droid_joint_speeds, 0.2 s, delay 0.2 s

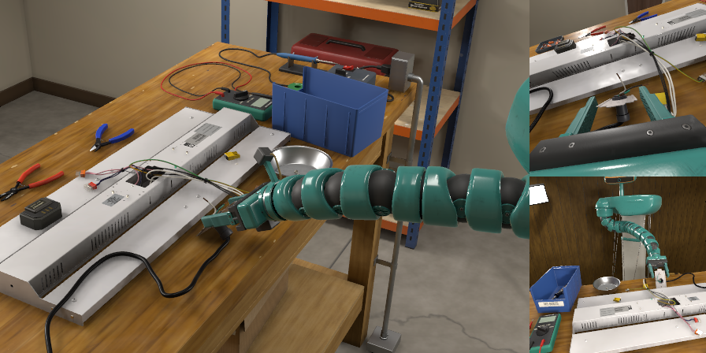R joints -116 31 32 -2 -35 -8 -143, 516 533 60, 69 53 -49, 61 -79 0, 71. Torso joints 632. Camera -632 850 808, 82 -29 -49, -31 -95 3

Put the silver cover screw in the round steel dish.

[-0.13, 0.02, 0.08, 0.00, -0.03, 0.00, -0.03, 0.29, 0.000]
